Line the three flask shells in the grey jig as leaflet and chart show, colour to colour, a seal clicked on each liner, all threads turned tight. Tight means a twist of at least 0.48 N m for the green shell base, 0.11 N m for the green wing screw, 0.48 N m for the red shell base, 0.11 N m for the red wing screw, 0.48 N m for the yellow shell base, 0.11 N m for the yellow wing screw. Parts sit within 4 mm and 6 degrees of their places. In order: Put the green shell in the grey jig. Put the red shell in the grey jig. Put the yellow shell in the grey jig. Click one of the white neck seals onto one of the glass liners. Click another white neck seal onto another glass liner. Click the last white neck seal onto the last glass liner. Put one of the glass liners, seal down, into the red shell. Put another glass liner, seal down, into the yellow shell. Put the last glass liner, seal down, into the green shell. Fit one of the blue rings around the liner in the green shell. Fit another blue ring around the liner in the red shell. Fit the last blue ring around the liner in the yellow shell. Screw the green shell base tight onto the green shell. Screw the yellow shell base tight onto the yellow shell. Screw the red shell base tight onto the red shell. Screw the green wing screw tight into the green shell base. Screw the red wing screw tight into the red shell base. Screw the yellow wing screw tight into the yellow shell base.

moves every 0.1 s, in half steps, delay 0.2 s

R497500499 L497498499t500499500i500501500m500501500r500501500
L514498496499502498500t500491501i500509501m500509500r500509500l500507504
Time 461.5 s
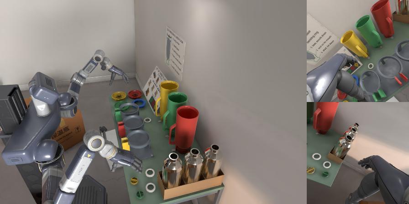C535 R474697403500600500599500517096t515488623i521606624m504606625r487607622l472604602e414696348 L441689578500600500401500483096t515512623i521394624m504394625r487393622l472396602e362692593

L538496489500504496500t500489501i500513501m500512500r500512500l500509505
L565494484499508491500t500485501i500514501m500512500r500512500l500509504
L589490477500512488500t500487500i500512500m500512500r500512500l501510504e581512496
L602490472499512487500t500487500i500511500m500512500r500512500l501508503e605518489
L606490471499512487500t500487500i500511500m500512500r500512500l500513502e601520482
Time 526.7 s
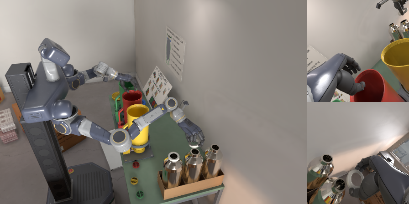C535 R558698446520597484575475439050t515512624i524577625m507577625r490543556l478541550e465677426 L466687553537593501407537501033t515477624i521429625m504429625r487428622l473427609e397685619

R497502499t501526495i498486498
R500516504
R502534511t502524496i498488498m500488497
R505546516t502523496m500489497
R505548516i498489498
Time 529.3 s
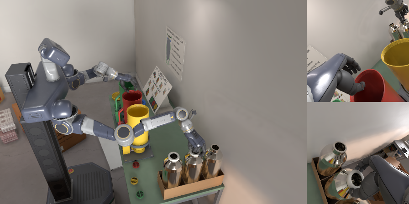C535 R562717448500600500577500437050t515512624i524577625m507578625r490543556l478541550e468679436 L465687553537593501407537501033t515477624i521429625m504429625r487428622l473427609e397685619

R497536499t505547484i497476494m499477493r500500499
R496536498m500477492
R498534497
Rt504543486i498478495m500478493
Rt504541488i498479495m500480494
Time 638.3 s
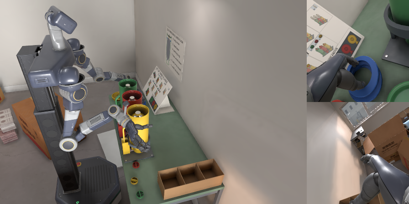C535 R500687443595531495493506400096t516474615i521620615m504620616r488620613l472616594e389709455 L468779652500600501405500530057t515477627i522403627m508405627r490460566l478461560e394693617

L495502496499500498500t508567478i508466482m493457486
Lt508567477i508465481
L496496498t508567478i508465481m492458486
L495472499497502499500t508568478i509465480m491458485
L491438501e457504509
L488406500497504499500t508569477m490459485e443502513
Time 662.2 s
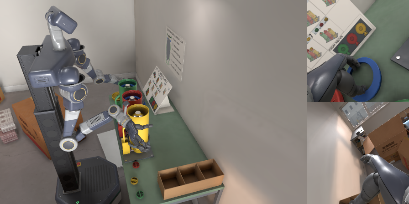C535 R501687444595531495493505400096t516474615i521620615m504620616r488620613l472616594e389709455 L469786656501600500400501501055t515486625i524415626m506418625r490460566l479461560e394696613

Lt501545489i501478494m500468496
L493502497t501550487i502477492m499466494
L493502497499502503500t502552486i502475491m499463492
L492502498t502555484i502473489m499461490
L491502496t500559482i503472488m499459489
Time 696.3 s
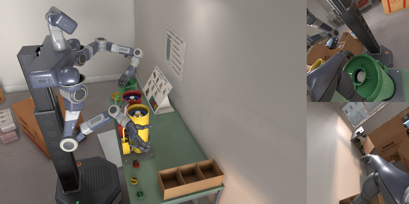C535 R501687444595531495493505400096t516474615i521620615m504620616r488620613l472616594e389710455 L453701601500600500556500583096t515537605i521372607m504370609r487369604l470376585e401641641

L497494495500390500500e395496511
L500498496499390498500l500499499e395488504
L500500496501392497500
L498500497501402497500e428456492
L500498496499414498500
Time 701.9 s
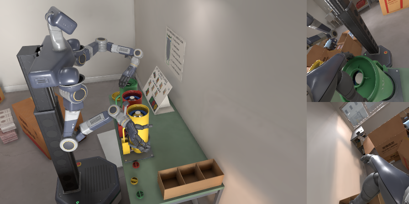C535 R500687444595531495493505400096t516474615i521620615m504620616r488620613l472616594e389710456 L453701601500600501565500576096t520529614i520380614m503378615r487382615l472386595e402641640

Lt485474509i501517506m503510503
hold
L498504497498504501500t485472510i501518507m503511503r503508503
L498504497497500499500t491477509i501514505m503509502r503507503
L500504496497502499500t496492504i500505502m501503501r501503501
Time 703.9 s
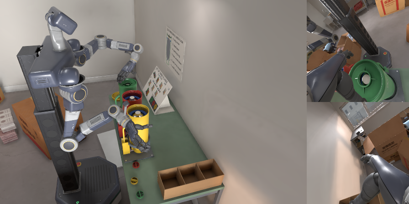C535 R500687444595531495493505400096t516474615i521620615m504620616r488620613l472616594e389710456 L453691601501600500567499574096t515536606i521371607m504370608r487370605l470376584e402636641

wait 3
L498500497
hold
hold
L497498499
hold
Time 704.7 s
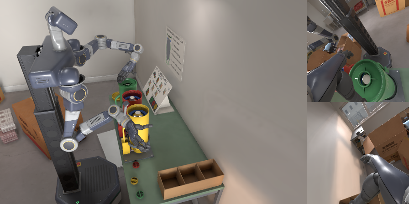C535 R501687444595531495493505400096t516474615i521620615m504620616r488620613l472616594e390710456 L453692600501600500567499574096t515536606i521371607m504370608r487370605l470376584e402636641

Lt500498502i501502502m500501501r500501500
Lt502492508i502509509m500506506r499516506l500503504
Lt502486513i502517514m501514512r500562505l503537521
Lt499480514i502518513m502516513r502584476l507573509
Lt501483510i501516509m502517511r503568457l509578475
Lt499489504m501512506r503530461l506548456
Ll503514468
Lt499499500m500503501
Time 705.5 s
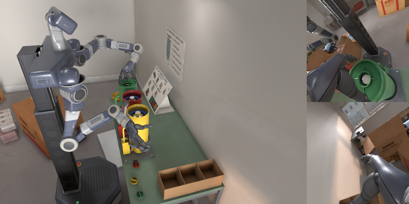C535 R501687444595531495493505400096t516474615i521620615m504620616r488620613l472616594e390710456 L453692600501600500567499574096t516517621i524389622m506386622r489454587l476447595e402636641

Lr500500498l501500498
Lr500500498l500500498
R500502493501500497500 Lr500500498l500500498
R508510470500502488500 Lr500500498l500500498
R515520442498502478500 Lr500500498
R523530417498502469500 Ll500500499
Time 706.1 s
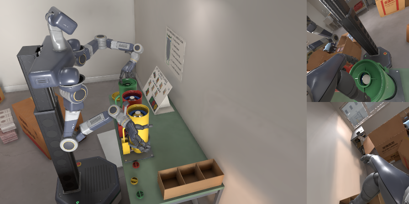C535 R501687443595530495493506400096t516474615i521620615m504620616r488620613l472616594e389710456 L453692600501600500567499574096t516512623i524394624m506394625r490460568l479461561e402636641

R524534404498500466500e477488493
R518530417499500470500e488492500
R511522440499498479500e498500508
R504510467e502504508
R498502489501500497500
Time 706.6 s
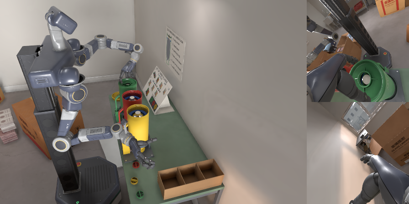C535 R507694423600505494493506400096t516474615i521620615m504620616r488621613l472616594e383707453 L453691600501600500567499574096t516512623i524394624m506394625r490460566l479461560e402635641

hold
hold
hold
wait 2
Le501516502
Le502538499
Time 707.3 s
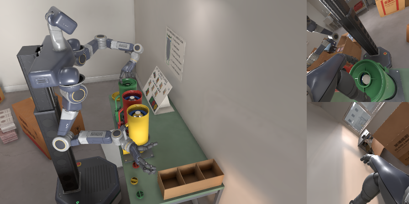C535 R507695419600501494494506400096t516474615i521620615m504620616r488621613l472616594e383708454 L453692600501600500567499574096t516512623i524394624m506394625r490460566l479461560e402636641

Le499552498
Le504548495
hold
hold
hold
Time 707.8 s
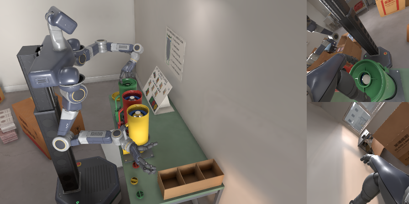C535 R507695419600501494494506400096t516474615i521620615m504620616r488621613l472616594e383708454 L453692600501600500567499574096t515512623i524394624m506394625r490460566l479461560e402645640

hold
L497498502499498498500t500498501i500501500m500502500
L494492522498484497500t500485502i500509501m500510500e471492510
L490486546496468493500t500482501i500513501m500513500e449492516
L484484570495452491500t500486500i500514500m500513500e421500519
L478486585494440490500t499495499i500511500m500512500e405504517
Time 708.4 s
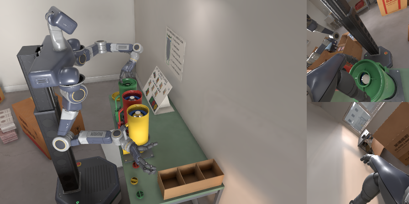C535 R508695419600501494494506400096t516474615i521620615m504620616r488621613l472616594e383708454 L453691602502600500563499577096t515509624i523397625m506397625r490460566l479461560e399645641

R497498499 L477492590494436490500t500489500i500507500r500500499l500500499
L477504590494436490500t500497500m500502500r500500499
L479520589495436491500m500501500r499500500e418524495
L480536587494436494500r500500501e426530488
L480552580494434494500e432538484
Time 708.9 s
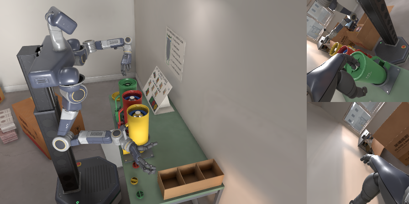C535 R507695419600501494494506400096t516474615i521620615m504620616r488621613l472616594e383708454 L449689625512599498514501599061t515489624i523414625m506413625r490460566l478461559e376647644

L481566574497434495500e439542480
L484572570496436498500e446544476
L484576568496436498500e454546474
L483580566496434498500e460548472
L483578566495434499500e468546470
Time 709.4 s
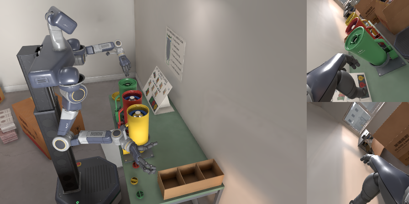C535 R507695419600501494494506400096t516474615i521620615m504620616r488621613l472616594e383708454 L444704647517599501454507588063t515492624i523414625m506413625r490460566l478461559e358657640

L484580563495436499500e475544470
L484580563495436499500e481544472
L481580562493434500500e485542471
L480580561492434498500e491540473
L479582559493434497500
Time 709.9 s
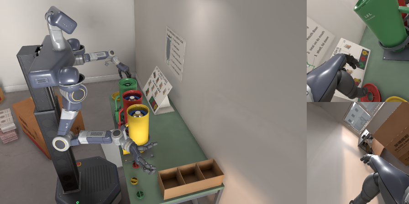C535 R507695419600501494494506400096t516474615i521620615m504620616r488621613l472616594e383708454 L440727666515599505411511544063t515492624i523414625m506413625r490460566l478461559e350670632

L477584558493436497500
L473584553493436497500
L472588547494436494500e510538473
L472596540497438495500
L477598528498446497500
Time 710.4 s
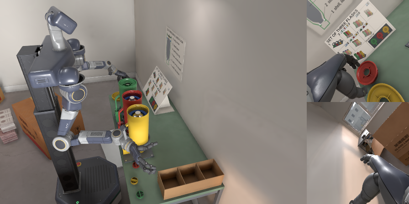C535 R507695419600501494494506400096t516474615i521620615m504620616r488621613l472616594e383708454 L434750683514599505403514483063t515492624i523414625m506413625r490460566l478461559e350682625

L487584513499462498500
L494562501503476501500
L498532497503488501500
L499508498
hold
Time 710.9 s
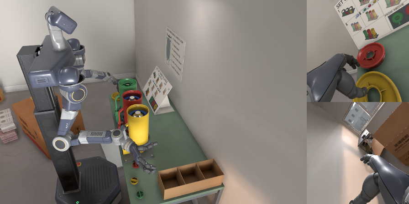C535 R507695419600501494494506400096t516474615i521620615m504620616r488621613l472616594e383708454 L429774689513599508419516443063t515492624i523414625m506413625r490460566l478461559e357692618

hold
hold
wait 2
L500496500
hold
hold
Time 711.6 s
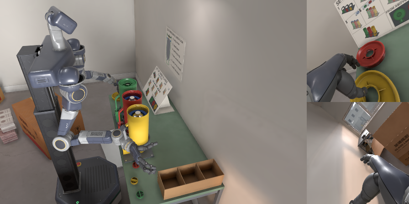C535 R507695419600501494494506400096t516474615i521620615m504620616r488621613l472616594e383708454 L429775689513599509420516442063t515492624i523414625m506413625r490460566l478461559e358692618

hold
L499514498501500502500
L498530497
L498536497
L497530499
L499518498
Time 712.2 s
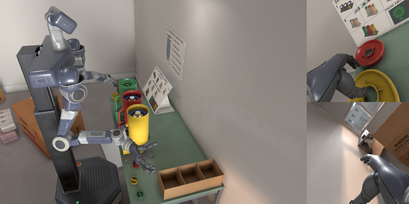C535 R507695419600501494494506400096t516474615i521620615m504620616r488621613l472616594e383708454 L429778689512599509420515442063t515492624i523414625m506413625r490460566l478461559e361694617

hold
hold
L497498499t500495500i500504500m500504500
Lt500487500i500512500m500512500
Li500512500m500512500
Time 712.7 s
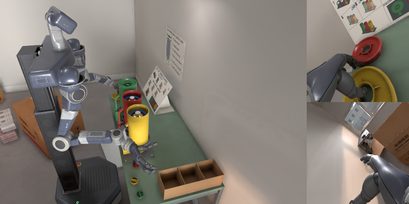C535 R507695419600501494494506400096t516474615i521620615m504620616r488621613l472616594e383708454 L428783689512599509420515442063t515492624i523414625m506414625r490460566l478461559e365695616

Lt500489500i500512500m500512500
L499498498t500501500i500501500m500501500
Lt501485497i499507498m500505498r500500498l501499499
Lt503467490i498515496m500512495r500500497l501499498
Lt504456484i498522494m499519493l501500497
Lt504459485r500500497l500500497
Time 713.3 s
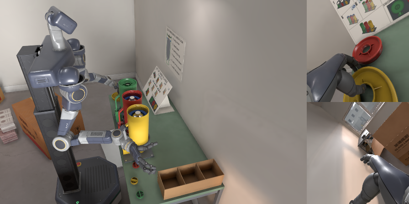C535 R507695419600501494494506400096t516474615i521620615m504620616r488621613l472616594e383708454 L428783689512599509420515442043t515483624i524424625m506425625r490460566l479461559e365695616

Lt504457484i498525494m499521493r500500497
Lr500500497l500500498
Lt504457483r500500497l501499498
hold
Lr500499497l500499498
hold
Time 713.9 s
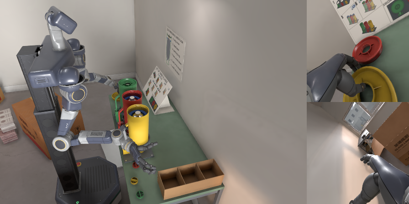C535 R507695419600501494494506400096t516474615i521620615m504620616r488621613l472616594e383708454 L428783689512599509420515442040t515480624i523425625m506426625r490460560l479460554e365695616

hold
Lr499499498l500499498
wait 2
L500472500501502497500r500498499e475488508
L504442502501504497500
L514416496499506498500
L527402484497508499500
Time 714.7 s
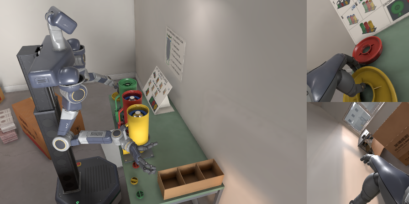C535 R508695419600501494494506400096t516474615i521620615m504620616r488621613l472616594e383708454 L429781689512599509420515443040t515480624i523425625m506426625r490458556l478458551e363694617

L539398472497512499500
L549400466497512499500e470436539
L554402461497512499500e481434542
L553402457497510499500
L552404450497510499500
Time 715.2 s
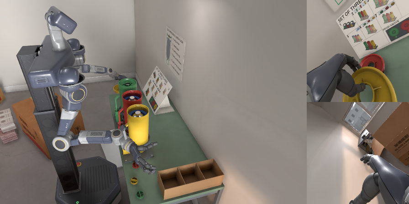C535 R507695419600501494494506400096t516474615i521620615m504620616r488621613l472616594e383708454 L437755685514599507415516450040t514481624i523425625m506426625r490457556l478458551e350680626

L550404447498508501500
L546402445498506501500
L544404441498506501500t506456482e505458520
L545406438e511458522
L544408437500504500500e517464520
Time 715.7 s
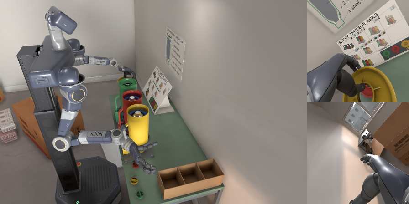C535 R507695419600501494494506400096t516474615i521620615m504620616r488621613l472616594e383708454 L451729672514599505411515457040t514481624i523425625m506426625r490457556l478458551e348667633

L539410433500504500500e521466520
L539410428498504501500e527462521
L538414426e538464521
L537418422e543462521
L533426415499500503500e547464521
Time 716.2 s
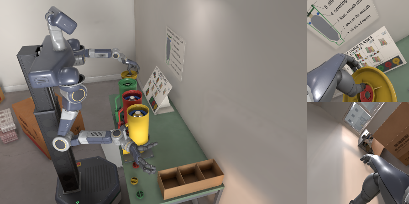C535 R507695419600501494494506400096t516474615i521620615m504620616r488621613l472616594e383708454 L463705654513599504409514461040t515480624i523425625m506426625r490457556l478458551e353656639

L532434409e558462519
L531444400e568466516
L530452394498502501500e574470512
L528462390e581472507
L527470389e592472501
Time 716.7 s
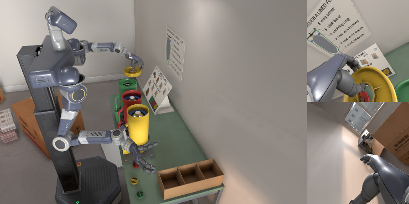C535 R507695419600501494494506400096t516474615i521620615m504620616r488621613l472616594e383708454 L472686630512599504409512461040t515480624i523425625m506426625r490457556l478458551e367646644

L526476387e604474491
L525480385501500502500e610476486
L522482384e616476473
L521482383500498500500e618476460
L518486382e617478446
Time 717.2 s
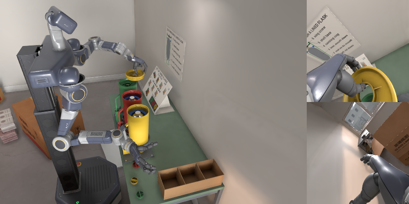C535 R507695419600501494494506400096t516474615i521620615m504620616r488621613l472616594e383708454 L480678600511599503409512461040t515480624i523425625m506426625r490457556l478458551e393639643

L516490383501498502500e616480433
L515490381501496502500e614484418
L515492381503496501500e605484410
L513496381503496501500e595486397
L511498382503494501500e584490387
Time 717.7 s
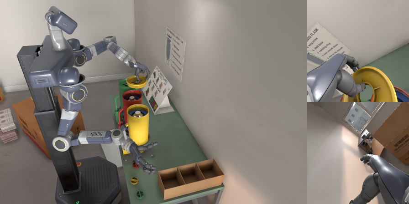C535 R508695419600501494494506400096t516474615i521620615m504620616r488621613l472616594e383708454 L485675568510599504410511459040t515480624i523425625m506426625r490457556l478458551e425633627

L510502380504494500500e572482378
L507508382507494500500t507456482e557470373
L505518392511494503500e542468370
L503528407514492503500e527476377
L500538437516494504500e516498402
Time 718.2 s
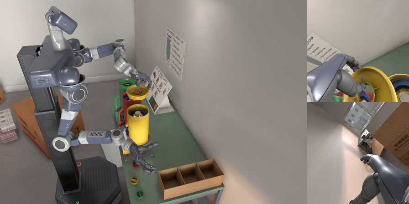C535 R508695419600501494494506400096t516474615i521620615m504620616r488621613l472616594e383708454 L488675535509599510412513454040t515481624i523425625m506426625r490457556l478458551e447628595

L498544466515496505500e510518431
L497530488509498504500
hold
Lt503456482m500519493
hold
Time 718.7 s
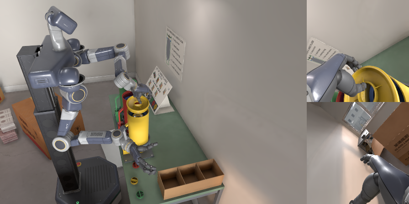C535 R508695419600501494494506400096t516474615i521620615m504620616r488621613l472616594e383707454 L489685520504597523414515451040t518481624i523425625m506427625r490457556l478458551e451627572

hold
hold
hold
L498500504
hold
hold
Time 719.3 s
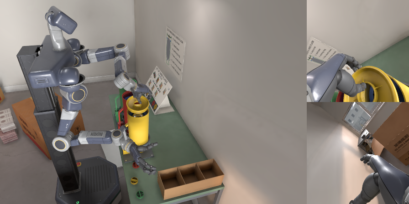C535 R508695419600501494494506400096t516474615i521620615m504620616r488621613l472616594e383707454 L489685520504597523414515452040t517481624i524425625m507427625r490457556l478458551e451627572

hold
L497516502500498504500
L496534505500498507500
L496534505499500505500
L498522504499500503500
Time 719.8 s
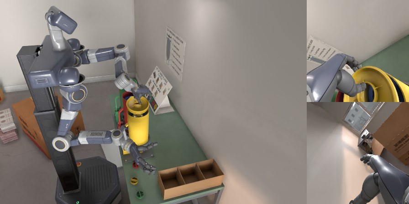C535 R507695419600501494494506400096t516474615i521620615m504620616r488621613l472616594e383707454 L489688521502597523414513451040t517481624i524425625m507427625r490457556l478458551e451628572

L501508497
L502502492
L503498489t502456482
L504498491
L501500497495500496500
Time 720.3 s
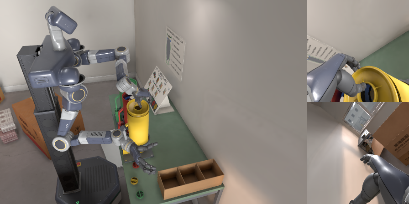C535 R508695419600501494494506400096t516474615i521620615m504620616r488621613l472616594e383707454 L489692520500597523414512451040t517481624i524425625m507427625r490457556l478458551e451632571

L497504502491500493500
L495506508489500493500e499498522
L495508508489500493500
L495508508487500494500
L492508507486500492500
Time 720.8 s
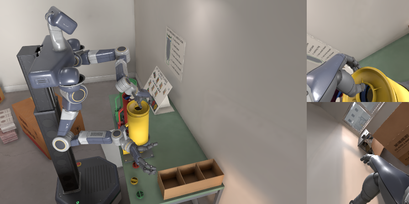C535 R508695419600501494494506400096t516474615i521620615m504620616r488621613l472616594e383708454 L490693519504598517414512450040t514481624i524426625m507426625r490457556l478458551e451632573

L492510507486500492500t506456482
L495510508489500493500
L495510508493500497500
L494510506
hold
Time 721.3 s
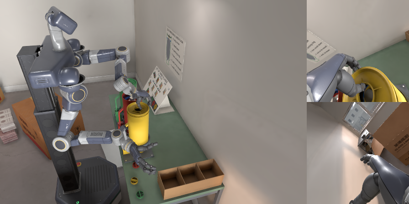C535 R508695419600501494494506400096t516474615i521620615m504620616r488621613l472616594e383708454 L489696520511599506415512449040t514481624i524426625m507426625r490457556l478458551e451635580

L497502502
L497500502
hold
L498500501500504500500
L501500495500522500500
L504500488500542500500e494488529
L506500478500568500500e489482551
